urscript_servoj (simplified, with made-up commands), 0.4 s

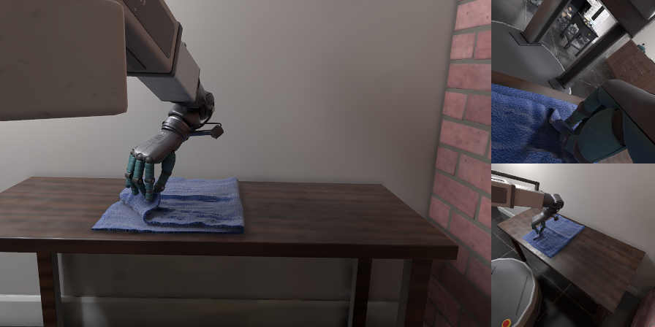R joints -37 65 119 19 -106 -162, 347 290 52, -16 3 -99, -95 -27 15, 0, tips 18 43 121, 22 59 122, 4 52 121, -12 66 119, -27 75 108. Torso joints 470. Camera -34 -447 310, 64 74 -23, 76 -65 3
servoj([-0.6472, 1.1300, 0.119, 0.3373, -1.8576, -2.8197])
rq_move(255)
set_thumb([0.018, 0.043, 0.121])
set_index([0.022, 0.059, 0.122])
set_middle([0.004, 0.052, 0.121])
set_ring([-0.012, 0.066, 0.119])
set_little([-0.027, 0.075, 0.108])
set_torso([0.470])

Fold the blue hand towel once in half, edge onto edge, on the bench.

servoj([-0.6508, 1.1098, 0.072, 0.4408, -1.7510, -2.6416])
set_thumb([0.019, 0.049, 0.118])
set_index([0.021, 0.051, 0.120])
set_middle([0.005, 0.050, 0.119])
set_little([-0.027, 0.074, 0.108])
